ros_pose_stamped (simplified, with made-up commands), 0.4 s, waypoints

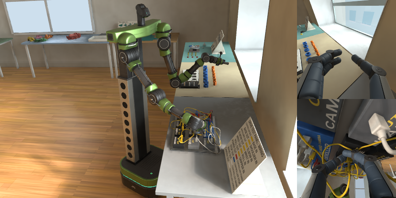R 628 -131 66, -43 43 -79, -57 -81 -13, 0, tips 0 -7 141, 12 -1 140, -12 17 147. L 471 635 348, 15 93 -35, 98 -19 -10, 24, tips 0 21 145, 12 -20 146, -12 -20 147. Base. Camera 1446 -1618 1147, -59 69 -43, 78 63 -6
right_pose: {position: {x: 0.6282, y: -0.1315, z: 0.0664}, orientation: {x: -0.908, y: 0.265, z: 0.283, w: 0.157}}
right_gripper: {position: 0.0000}
right_thumb: {thumb_x: 0.0000, thumb_y: -0.0067, thumb_z: 0.1414}
right_index: {index_x: 0.0115, index_y: -0.0007, index_z: 0.1404}
right_middle: {middle_x: -0.0115, middle_y: 0.0170, middle_z: 0.1469}
left_pose: {position: {x: 0.4713, y: 0.6353, z: 0.3476}, orientation: {x: -0.652, y: -0.498, z: -0.414, w: 0.394}}
left_gripper: {position: 0.0238}
left_thumb: {thumb_x: 0.0000, thumb_y: 0.0210, thumb_z: 0.1453}
left_index: {index_x: 0.0115, index_y: -0.0196, index_z: 0.1464}
left_middle: {middle_x: -0.0115, middle_y: -0.0202, middle_z: 0.1468}
base: {forward: 0.0000, left: 0.0000, turn_left: 0.000}

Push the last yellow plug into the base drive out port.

right_pose: {position: {x: 0.6241, y: -0.1283, z: 0.0641}, orientation: {x: -0.908, y: 0.266, z: 0.282, w: 0.156}}
right_thumb: {thumb_x: 0.0000, thumb_y: 0.0122, thumb_z: 0.1303}
right_index: {index_x: 0.0115, index_y: -0.0058, index_z: 0.1376}
right_middle: {middle_x: -0.0115, middle_y: -0.0079, middle_z: 0.1356}
left_pose: {position: {x: 0.4710, y: 0.6353, z: 0.3478}, orientation: {x: -0.652, y: -0.498, z: -0.414, w: 0.394}}
left_gripper: {position: 0.0237}
left_thumb: {thumb_x: 0.0000, thumb_y: 0.0209, thumb_z: 0.1454}
left_index: {index_x: 0.0115, index_y: -0.0191, index_z: 0.1459}
left_middle: {middle_x: -0.0115, middle_y: -0.0207, middle_z: 0.1461}
